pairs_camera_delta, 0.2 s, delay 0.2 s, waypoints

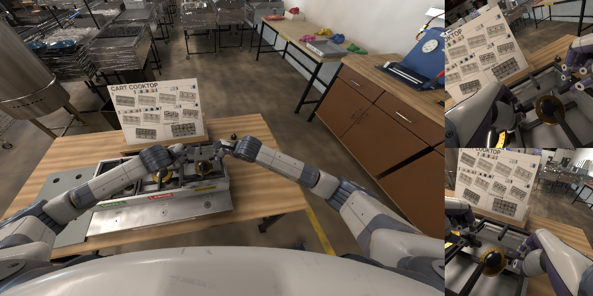R -29 42 674, -44 62 65, -17 -77 61, 0, tips 15 38 124, 17 56 125, 7 45 62, -10 42 56, -22 42 51. L -160 58 659, 22 57 80, 17 78 -60, 0, tips 15 -37 124, 16 -55 125, 7 -45 63, -10 -42 56, -22 -42 51. Base. Head 0 52. Camera 1524, 0 -62 -79

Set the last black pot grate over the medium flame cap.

R: position x=+1 y=+11 z=+9 rotation rx=+0.1 ry=-0.1 rz=+0.0 thumb thumb_x=+4 thumb_y=+29 thumb_z=-13 index index_x=+4 index_y=-27 index_z=-14 middle middle_x=+0 middle_y=+0 middle_z=+0 ring ring_x=-1 ring_y=+0 ring_z=+1 little little_x=+1 little_y=-1 little_z=+0 | L: position x=+1 y=+11 z=+9 rotation rx=+0.1 ry=+0.0 rz=+0.0 grip=+1 thumb thumb_x=+5 thumb_y=-28 thumb_z=-12 index index_x=+5 index_y=+25 index_z=-13 middle middle_x=+0 middle_y=+0 middle_z=+0 ring ring_x=+0 ring_y=+0 ring_z=+0 little little_x=+1 little_y=+1 little_z=+1 | base forward=+0 left=+0 turn_left=+0.0
